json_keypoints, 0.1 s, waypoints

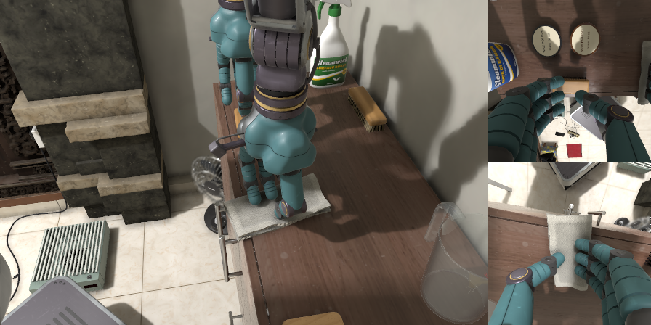R 565 -427 35, 4 3 -100, 56 83 4, 23, tips 0 -27 232, 37 25 235, 0 25 235, -37 24 235. L 744 -216 96, 1 1 -100, -73 -68 -1, 24, tips 0 27 232, 37 -25 234, 0 -25 234, -37 -25 234. Camera 97 -714 631, 58 46 -67, 59 -81 -4
{"right": {"points": [560.5, -430.7, 154.5, 552.6, -445.2, 33.6, 576.9, -409.3, 35.5], "thumb": [0.0, -26.9, 231.6], "index": [36.8, 24.6, 234.6], "middle": [0.0, 24.8, 234.7], "ring": [-36.8, 24.3, 234.5]}, "left": {"points": [743.1, -216.5, 215.7, 727.8, -230.6, 95.5, 759.7, -200.6, 95.9], "thumb": [0.0, 27.4, 231.9], "index": [36.8, -24.5, 234.4], "middle": [0.0, -24.6, 234.4], "ring": [-36.8, -24.5, 234.3]}}

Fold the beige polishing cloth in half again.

{"right": {"points": [558.2, -429.1, 152.4, 548.4, -443.4, 31.6, 576.6, -408.3, 33.5], "thumb": [0.0, -28.0, 231.9], "index": [36.9, 24.7, 234.4], "middle": [0.0, 25.5, 234.2], "ring": [-36.9, 24.1, 234.1]}, "left": {"points": [743.3, -217.2, 216.3, 728.3, -231.2, 96.1, 759.9, -201.2, 96.6], "thumb": [0.0, 28.0, 231.9], "index": [36.9, -23.7, 234.8], "middle": [0.0, -25.5, 234.2], "ring": [-36.9, -24.2, 234.3]}}
